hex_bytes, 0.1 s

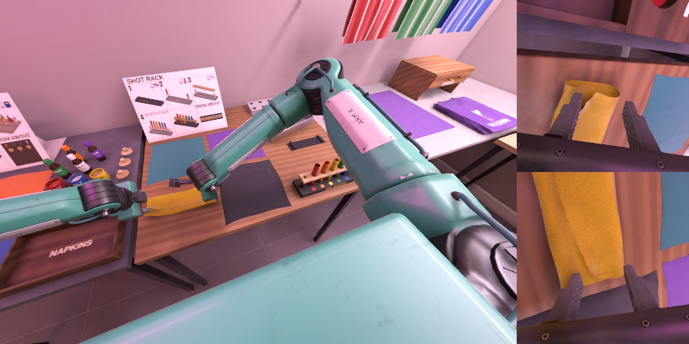R -190 559 374, -20 90 38, -30 -42 85, 50. L -410 554 312, -10 90 43, -31 -44 84, 50. Base. Camera 1419, 0 77 64, 100 0 0

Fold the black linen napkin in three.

8017FF7EB8478088158BA80180C7F484E80880B8CA800800800
